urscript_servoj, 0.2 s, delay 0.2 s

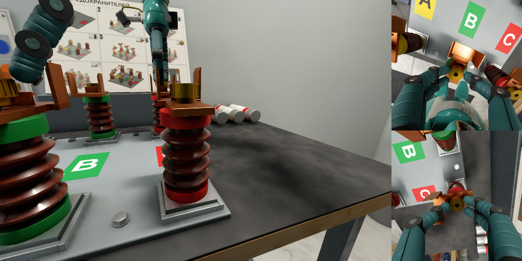R joints 121 57 -75 82 -78 97 -109, 571 -147 158, 1 0 -100, 95 -30 1, 24, tips 0 -21 145, 12 20 147, -12 20 146. L joints 135 54 -81 123 -66 83 16, 350 37 156, -1 0 -100, 16 -99 0, 24, tips 0 21 145, 12 -20 146, -12 -21 147. Torso joints 391. Base. Camera 180 -43 142, 85 -44 -30, -46 -89 0
servoj([2.1082, 0.9888, -1.3159, 1.4390, -1.3666, 1.6852, -1.8986]) # right
rq_move(207) # right
set_thumb([0.000, -0.021, 0.145]) # right
set_index([0.012, 0.020, 0.147]) # right
set_middle([-0.012, 0.020, 0.146]) # right
servoj([2.3544, 0.9379, -1.4076, 2.1421, -1.1462, 1.4477, 0.2779]) # left
rq_move(206) # left
set_thumb([0.000, 0.021, 0.145]) # left
set_index([0.012, -0.020, 0.146]) # left
set_middle([-0.012, -0.021, 0.147]) # left
set_torso([0.391])
set_base([0.000, 0.000, 0.0000])

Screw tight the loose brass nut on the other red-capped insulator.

servoj([2.0877, 0.9883, -1.2974, 1.4466, -1.3828, 1.6880, -2.1571]) # right
rq_move(223) # right
set_thumb([0.000, -0.016, 0.144]) # right
set_index([0.012, 0.014, 0.146]) # right
set_middle([-0.012, 0.016, 0.145]) # right
servoj([2.4654, 0.9487, -1.5398, 2.1440, -1.1015, 1.3563, 1.1890]) # left
rq_move(198) # left
set_thumb([0.000, 0.022, 0.145]) # left
set_index([0.012, -0.022, 0.146]) # left
set_middle([-0.012, -0.022, 0.147]) # left
set_base([0.000, 0.000, -0.0001])
